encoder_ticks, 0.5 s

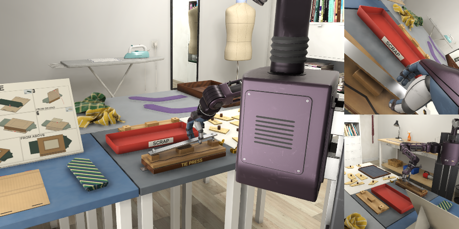R joints 78 85 -94 128 41 -74 81, 411 -357 67, -3 -6 -100, 88 -48 0, 36, tips 12 14 104, 20 63 105, 5 64 106, -8 33 54, -18 33 49. Torso joints 612. Base. Camera -66 622 485, 49 -82 -29, -86 -51 0
2935,3014,976,3508,2509,1211,2974,36,12,14,104,20,63,105,5,64,106,-8,33,54,-18,33,49,612,0,0,2048

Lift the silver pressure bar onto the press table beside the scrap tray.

2930,2943,984,3504,2502,1161,3019,36,12,14,104,20,64,105,5,63,106,-8,33,55,-18,33,50,612,0,0,2048
